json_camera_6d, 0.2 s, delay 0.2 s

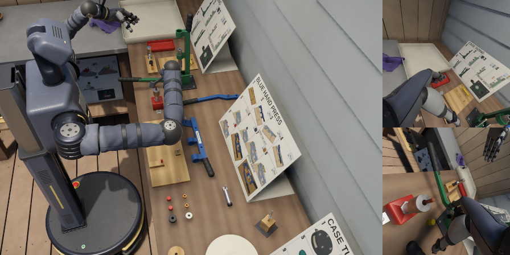R -93 -203 1626, 28 48 83, -54 -64 55, 69, tips 15 -12 123, 16 102 125, 6 43 77, -10 40 66, -22 39 59. L -273 -488 1636, 77 54 35, -12 65 -75, 96, tips 15 12 123, 21 -106 124, 4 -106 125, -13 -107 122, -28 -104 102. Base. Camera 1172, 1 -66 -75
{"right": {"position": [-0.093, -0.203, 1.626], "rotation": [-0.792, 0.604, -0.084, -0.543, -0.636, 0.549], "gripper": 0.069, "thumb": [0.015, -0.012, 0.123], "index": [0.016, 0.102, 0.125], "middle": [0.006, 0.043, 0.077], "ring": [-0.010, 0.040, 0.066], "little": [-0.022, 0.039, 0.059]}, "left": {"position": [-0.273, -0.488, 1.636], "rotation": [0.630, -0.535, -0.563, -0.116, 0.653, -0.749], "gripper": 0.096, "thumb": [0.015, 0.012, 0.123], "index": [0.021, -0.106, 0.124], "middle": [0.004, -0.106, 0.125], "ring": [-0.013, -0.107, 0.122], "little": [-0.028, -0.104, 0.102]}, "base": [0.000, 0.000, 0.000]}

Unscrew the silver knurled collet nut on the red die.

{"right": {"position": [-0.093, -0.214, 1.613], "rotation": [-0.876, 0.482, 0.000, -0.391, -0.711, 0.584], "gripper": 0.053, "thumb": [0.015, -0.001, 0.124], "index": [0.015, 0.090, 0.125], "middle": [0.006, 0.043, 0.074], "ring": [-0.010, 0.040, 0.066], "little": [-0.021, 0.039, 0.059]}, "left": {"position": [-0.273, -0.488, 1.636], "rotation": [0.630, -0.535, -0.563, -0.116, 0.652, -0.749], "gripper": 0.096, "thumb": [0.015, 0.012, 0.123], "index": [0.021, -0.106, 0.124], "middle": [0.004, -0.106, 0.125], "ring": [-0.013, -0.107, 0.122], "little": [-0.028, -0.104, 0.102]}, "base": [0.000, 0.000, 0.000]}
